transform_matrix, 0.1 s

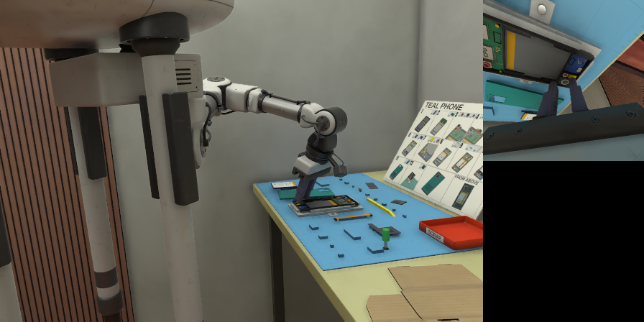R 583 -67 36, 1 40 -91, -100 0 -1, 20. Base. Camera -228 -652 346, 69 69 -20, 70 -72 -6
matrix: 0.000 -1.000 0.009 0.583 -0.915 0.004 0.404 -0.067 -0.404 -0.008 -0.915 0.036; gripper: 0.020
base: 0.000 0.000 0.000

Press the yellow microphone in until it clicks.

matrix: -0.312 -0.925 0.219 0.581 -0.769 0.381 0.513 -0.071 -0.558 -0.008 -0.830 0.037
